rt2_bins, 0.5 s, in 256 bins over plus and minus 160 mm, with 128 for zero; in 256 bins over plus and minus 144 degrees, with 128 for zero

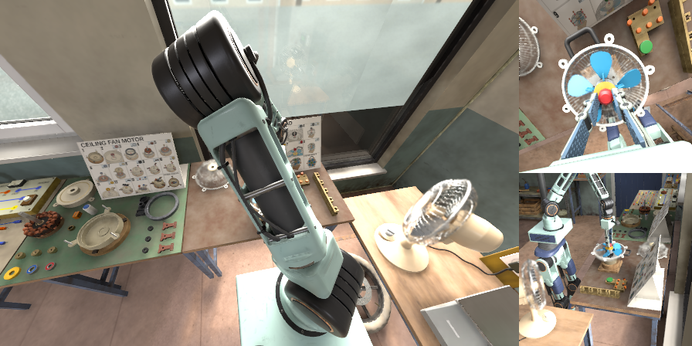R 442 -5 201, 0 0 -100, -18 -98 0, 30. Base. Camera -3 122 789, 65 -12 -75, -18 -98 0

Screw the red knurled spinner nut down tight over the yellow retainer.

0 128 128 128 128 128 128 172 128 128 128
